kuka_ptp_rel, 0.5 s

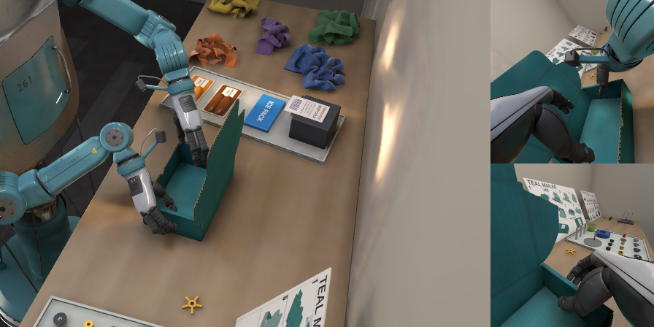R joints 24 4 -39 104 -31 -99 116, 515 -124 919, 56 20 -81, 28 -96 -4, 33, tips 15 23 124, 21 71 125, 4 71 125. L joints 51 27 -52 108 42 -68 18, 499 30 990, 11 -13 -99, -72 67 -16, 81, tips 15 1 125, 21 -95 125, 4 -95 125. Torso joints 356. Base. Camera 838 -803 1883, -16 68 -72, 95 30 7

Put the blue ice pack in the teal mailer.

R: PTP_REL {A1 4.86, A2 11.49, A3 4.21, A4 12.75, A5 22.60, A6 0.61, A7 -26.48}
R: GRIP(41.2)
R: SET_thumb({thumb_x -0.1, thumb_y -3.0, thumb_z 0.0})
R: SET_index({index_x 0.0, index_y 3.9, index_z 0.0})
R: SET_middle({middle_x -0.1, middle_y 3.6, middle_z 0.0})
L: PTP_REL {A1 -4.29, A2 9.81, A3 7.12, A4 7.88, A5 -4.54, A6 -13.41, A7 21.79}
L: GRIP(95.2)
L: SET_thumb({thumb_x -1.0, thumb_y 3.7, thumb_z 0.1})
L: SET_index({index_x 0.1, index_y -1.2, index_z 0.3})
